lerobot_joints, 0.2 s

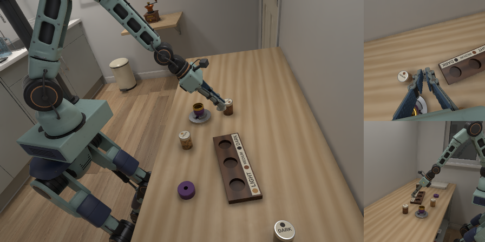R joints -54 33 -23 120 12 -5 12, 530 278 131, 57 16 -81, 26 -97 -1, 11. Torso joints 317. Base. Camera 726 -415 630, -38 69 -61, 92 33 -20
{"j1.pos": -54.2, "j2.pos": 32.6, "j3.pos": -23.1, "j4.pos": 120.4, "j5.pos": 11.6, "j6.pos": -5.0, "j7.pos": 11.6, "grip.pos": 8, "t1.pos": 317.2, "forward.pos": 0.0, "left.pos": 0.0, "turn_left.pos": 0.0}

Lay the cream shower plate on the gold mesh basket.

{"j1.pos": -68.0, "j2.pos": 32.0, "j3.pos": -30.9, "j4.pos": 125.0, "j5.pos": 17.1, "j6.pos": -5.5, "j7.pos": 13.4, "grip.pos": 5, "t1.pos": 317.2, "forward.pos": -0.2, "left.pos": 0.2, "turn_left.pos": 0.0}
